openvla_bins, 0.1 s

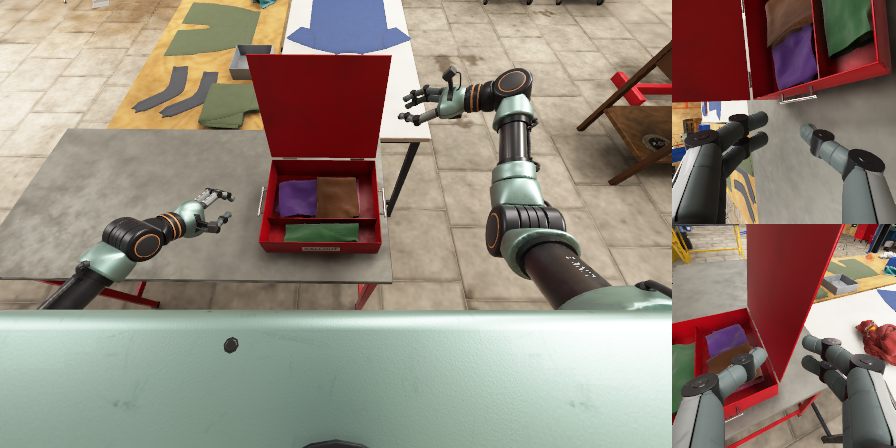R 193 -313 675, -79 -13 59, 39 -86 34, 36, tips 0 -27 146, 12 26 147, -12 26 147. L -299 -46 676, 35 -32 88, -15 91 39, 32, tips 0 25 145, 12 -24 146, -12 -24 146. Base. Head 0 63. Camera 1637, 0 -45 -89

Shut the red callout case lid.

128 122 127 127 127 131 72 128 128 128 128 128 128 128 128 128 124 131 126 132 125 129 65 128 128 128 128 128 128 128 128 128 128 128 128 128 128
